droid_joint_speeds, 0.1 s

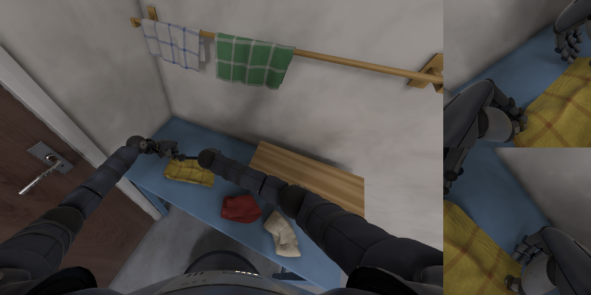R joints 40 0 -68 66 3 -69 69, 561 60 27, -2 0 -100, 100 -5 -2, 25, tips 15 26 125, 21 67 125, 4 67 125, -12 67 122, -27 69 109. L joints 30 33 -36 72 63 -48 -19, 594 225 42, -4 -14 -99, -86 50 -4, 0, tips 15 -39 125, 22 -47 125, 4 -49 126, -13 -47 122, -28 -49 109. Torso joints 776. Base. Head 0 52. Camera 125 0 720, 61 0 -79, 0 -100 0

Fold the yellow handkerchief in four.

[-0.02, -0.02, -0.01, -0.06, -0.02, 0.05, 0.01, 0.74, 0.000, 0.000, 0.000, 0.000, 0.000, 0.000, 0.000, 0.000, 0.000, 0.000, 0.000, 0.000, 0.000, 0.000, 0.000, 0.03, -0.02, 0.01, -0.07, 0.11, -0.03, -0.11, 1.00, 0.000, 0.000, 0.000, 0.000, 0.000, 0.000, 0.000, 0.000, 0.000, 0.000, 0.000, 0.000, 0.000, 0.000, 0.000, 0.000, 0.000, 0.000, 0.00, 0.00, 0.00]
